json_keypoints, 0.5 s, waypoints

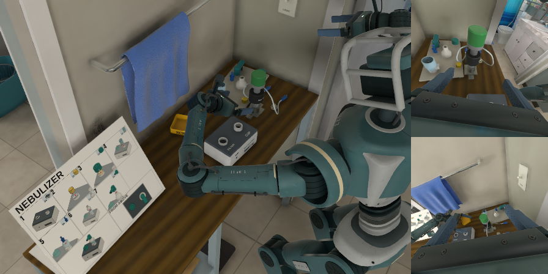R 382 -150 439, 86 37 -36, 35 -93 -13, 110. L 509 91 147, 7 -87 -49, -100 -9 1, 110. Base. Camera -343 854 1196, 55 -40 -74, -58 -81 1
{"right": {"points": [279.1, -194.6, 482.2, 359.0, -89.6, 447.3, 404.5, -210.2, 430.6]}, "left": {"points": [500.2, 195.1, 205.1, 444.4, 84.9, 147.2, 573.8, 96.6, 145.9]}, "base": [0.0, 0.0, 0.000]}

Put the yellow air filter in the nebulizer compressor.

{"right": {"points": [278.2, -194.0, 481.9, 358.0, -89.0, 447.0, 403.6, -209.7, 430.3]}, "left": {"points": [508.2, 220.6, 192.6, 461.6, 109.6, 128.4, 589.7, 131.7, 128.8]}, "base": [0.0, -0.1, 0.000]}
